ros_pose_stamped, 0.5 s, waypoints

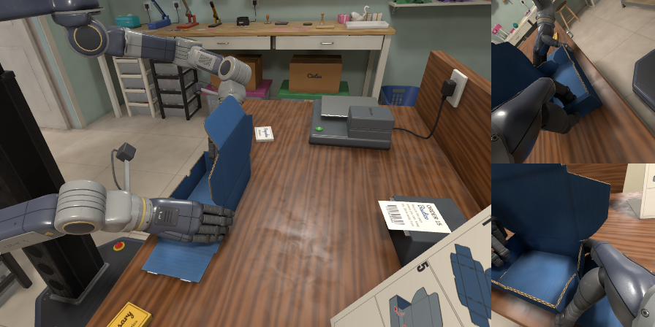R 482 -86 29, 0 71 -71, 100 1 0, 96, tips 12 -23 117, 21 120 114, 5 117 121, -11 111 119, -28 110 98. L 475 108 41, 0 -1 -100, 3 100 -1, 3, tips 15 -41 122, 23 -59 123, 6 -59 123, -10 -41 57, -21 -40 52. Base. Camera 707 -505 448, -22 81 -54, 97 23 -4
right_pose: {position: {x: 0.4825, y: -0.0864, z: 0.0293}, orientation: {x: -0.651, y: -0.656, z: -0.270, w: 0.270}}
right_gripper: {position: 0.0960}
right_thumb: {thumb_x: 0.0118, thumb_y: -0.0230, thumb_z: 0.1170}
right_index: {index_x: 0.0212, index_y: 0.1199, index_z: 0.1138}
right_middle: {middle_x: 0.0054, middle_y: 0.1166, middle_z: 0.1214}
right_ring: {ring_x: -0.0109, ring_y: 0.1111, ring_z: 0.1189}
right_little: {little_x: -0.0280, little_y: 0.1099, little_z: 0.0981}
left_pose: {position: {x: 0.4748, y: 0.1084, z: 0.0411}, orientation: {x: 0.016, y: 1.000, z: -0.004, w: 0.001}}
left_gripper: {position: 0.0033}
left_thumb: {thumb_x: 0.0154, thumb_y: -0.0406, thumb_z: 0.1225}
left_index: {index_x: 0.0230, index_y: -0.0590, index_z: 0.1232}
left_middle: {middle_x: 0.0064, middle_y: -0.0589, middle_z: 0.1226}
left_ring: {ring_x: -0.0096, ring_y: -0.0412, ring_z: 0.0574}
left_little: {little_x: -0.0213, little_y: -0.0402, little_z: 0.0521}
base: {forward: 0.0000, left: 0.0000, turn_left: 0.000}

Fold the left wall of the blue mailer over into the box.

right_pose: {position: {x: 0.4823, y: -0.0841, z: 0.0291}, orientation: {x: -0.650, y: -0.657, z: -0.269, w: 0.272}}
right_thumb: {thumb_x: 0.0101, thumb_y: -0.0162, thumb_z: 0.1189}
right_index: {index_x: 0.0222, index_y: 0.1117, index_z: 0.1179}
right_middle: {middle_x: 0.0047, middle_y: 0.0993, middle_z: 0.1244}
right_ring: {ring_x: -0.0116, ring_y: 0.1087, ring_z: 0.1198}
right_little: {little_x: -0.0281, little_y: 0.1098, little_z: 0.0982}
left_pose: {position: {x: 0.4743, y: 0.1060, z: 0.0190}, orientation: {x: 0.017, y: 1.000, z: -0.001, w: -0.001}}
left_gripper: {position: 0.0000}
left_thumb: {thumb_x: 0.0184, thumb_y: -0.0645, thumb_z: 0.1112}
left_index: {index_x: 0.0216, index_y: -0.0501, index_z: 0.1201}
left_middle: {middle_x: 0.0057, middle_y: -0.0492, middle_z: 0.1189}
left_ring: {ring_x: -0.0106, ring_y: -0.0426, ring_z: 0.0558}
left_little: {little_x: -0.0212, little_y: -0.0409, little_z: 0.0515}
base: {forward: 0.0000, left: -0.0002, turn_left: 0.000}
